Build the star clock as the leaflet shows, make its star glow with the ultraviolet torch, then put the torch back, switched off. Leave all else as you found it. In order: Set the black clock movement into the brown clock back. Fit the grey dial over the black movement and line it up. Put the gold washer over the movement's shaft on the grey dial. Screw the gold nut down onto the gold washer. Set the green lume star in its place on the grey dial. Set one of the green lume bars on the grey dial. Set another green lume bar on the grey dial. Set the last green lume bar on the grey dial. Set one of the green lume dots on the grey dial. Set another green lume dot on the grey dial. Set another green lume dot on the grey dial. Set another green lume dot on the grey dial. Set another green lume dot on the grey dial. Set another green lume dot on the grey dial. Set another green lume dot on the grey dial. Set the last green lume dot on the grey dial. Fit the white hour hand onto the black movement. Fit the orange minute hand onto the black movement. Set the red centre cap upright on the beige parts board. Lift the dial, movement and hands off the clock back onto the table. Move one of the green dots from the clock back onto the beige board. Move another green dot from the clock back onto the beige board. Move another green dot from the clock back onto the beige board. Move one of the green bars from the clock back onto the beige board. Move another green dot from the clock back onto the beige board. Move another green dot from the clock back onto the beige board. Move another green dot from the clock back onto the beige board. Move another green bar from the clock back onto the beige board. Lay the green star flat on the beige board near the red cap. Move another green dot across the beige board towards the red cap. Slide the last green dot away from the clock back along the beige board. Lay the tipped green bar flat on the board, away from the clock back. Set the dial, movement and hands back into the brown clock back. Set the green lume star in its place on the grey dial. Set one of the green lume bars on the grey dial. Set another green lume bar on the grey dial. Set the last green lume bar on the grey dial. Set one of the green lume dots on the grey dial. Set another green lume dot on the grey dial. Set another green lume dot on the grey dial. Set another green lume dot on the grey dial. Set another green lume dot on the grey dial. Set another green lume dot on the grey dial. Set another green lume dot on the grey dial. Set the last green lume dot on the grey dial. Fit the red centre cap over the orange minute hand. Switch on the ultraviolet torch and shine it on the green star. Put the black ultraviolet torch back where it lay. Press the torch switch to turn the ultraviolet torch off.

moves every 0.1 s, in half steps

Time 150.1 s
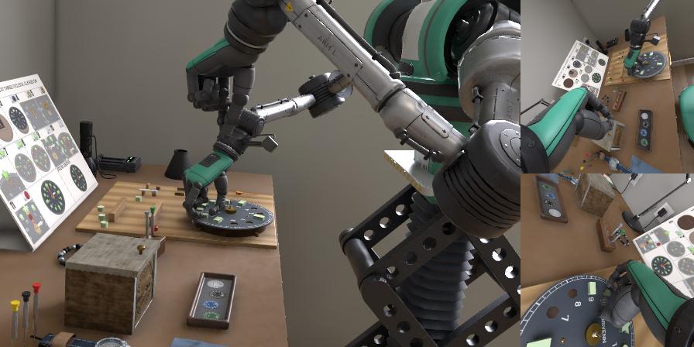C514 R483599525501600501425502434012t518527607i518564608m507544564r490542557l478541552e545539611 L492536446500600500559500419000t514459623i518448626m506456568r490458560l479460554e565532390

R496478500t499499500i499505500m500498507r500499503l500499504e491488504
R470466495500502500500m500499507r500499506l500499502e478486494
R441462489500506500500t500501499m500500506r500499505l501498503e464492475
R408474481499510502500i500499500r500499505l501498503e451502453
R387492477499514502500r500500502e443506436
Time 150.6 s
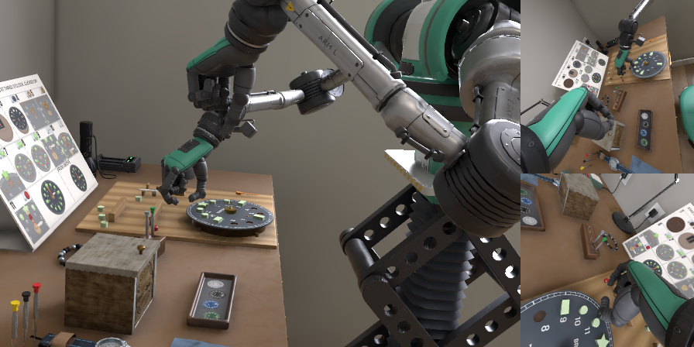C514 R468592522501600501421501438012t518528606i517566608m507543573r490540565l479538558e538537606 L492536446500600500559500419000t514459623i518448626m506456568r490458560l479460554e565532390

R376506475499516502500r500500502
R376516475499516502500m499500501l500501501
R380528478499514502500
R388534480500514504500l500501501
R415538485500512504500
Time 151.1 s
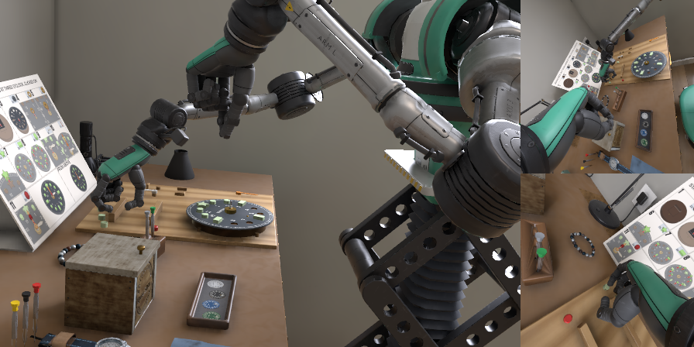C514 R438598516501600500414501449012t518528606i517566608m506543574r490540566l478539559e524538583 L492536446500600500559500419000t514459623i518448626m506456568r490458560l479460554e565532390

R447534491500510504500
R476522497
hold
hold
hold
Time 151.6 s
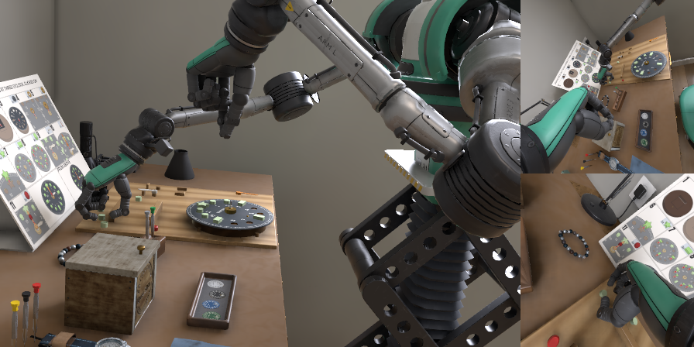C514 R433602515500600500413500452012t518528606i517566608m506543574r490540566l478539559e522538575 L492536446500600500559500419000t514459623i518448626m506456568r490458560l479460554e565532390

R501510498t500503500i500497500
R503518499t500505500i501495500
R503516499i501495500
R502508501i501495500
R500504500t500502500i500495500
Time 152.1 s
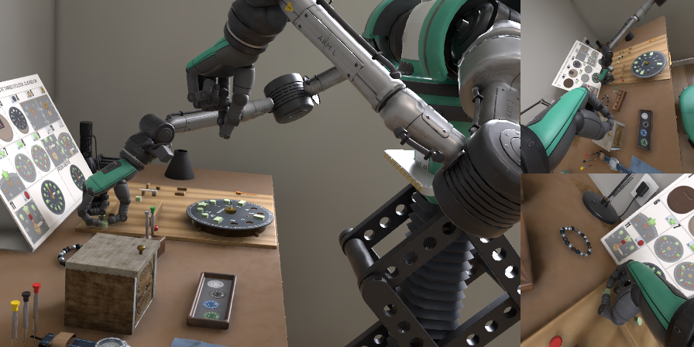C514 R433605515500600500413500452004t518533606i518560608m506543574r490540566l478539559e522539574 L492536446500600500559500419000t514459623i518448626m506456568r490458560l479460554e565532390

Ri500495500
Ri500499499
Rt500501499i500497498m500500499r500500499
R502496501t500505497i501494496m501500497r500500497l501500497
R506488501t501508496i502491495
